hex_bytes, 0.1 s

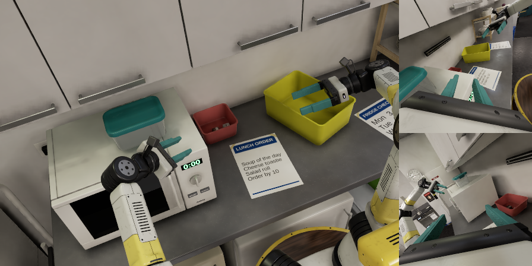R 221 818 926, -97 24 -10, -4 25 97, 110. L -171 790 752, 50 46 74, 58 46 -68, 40. Camera 1155, -10 70 71, 99 15 0

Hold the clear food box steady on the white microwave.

8467E79138347F77CE00080A7B07BD81C77C852A2E
